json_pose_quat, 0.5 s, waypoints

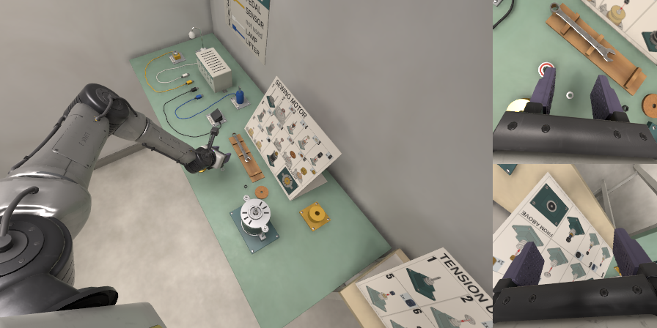R 326 -512 1108, 18 1 -98, -71 69 -13, 94. L 481 465 928, 68 15 -72, 21 -98 0, 49. Base. Head 45 61. Camera 206 46 1731, 34 34 -88, 71 -71 0
{"right": {"position": [0.326, -0.512, 1.108], "rotation": [0.085, -0.394, 0.915, -0.033], "gripper": 0.094}, "left": {"position": [0.481, 0.465, 0.928], "rotation": [0.041, -0.921, -0.097, -0.375], "gripper": 0.049}, "base": [0.000, 0.000, 0.000], "head": [0.787, 1.066]}

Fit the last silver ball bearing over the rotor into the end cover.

{"left": {"position": [0.500, 0.522, 0.890], "rotation": [0.001, -0.881, 0.003, -0.472]}}
